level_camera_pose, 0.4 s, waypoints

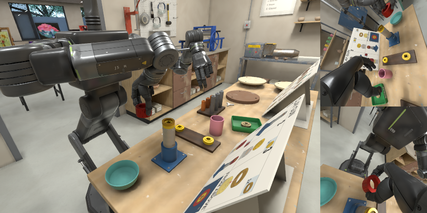R -68 241 506, 0 100 0, -56 0 83, 49, tips 15 13 124, 24 77 125, 7 77 126, -10 42 56, -22 42 51. L 186 224 718, 29 95 -5, 15 0 99, 58, tips 15 -10 124, 24 -83 125, 6 -83 125, -10 -40 66, -22 -39 60. Base. Camera 1247, -2 42 91, 100 4 0
R483560376500600500444500583049t500500500i500500500m500500500r500500500l500500500 L547556429529595495515500599058t500500500i500500500m500500500r500500500l500500500 B500500500

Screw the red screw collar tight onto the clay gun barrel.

R498555371500600500427500568034t500512499i500495500m500492498l501499501 L547556429529596495515500599057i500501500l501500499
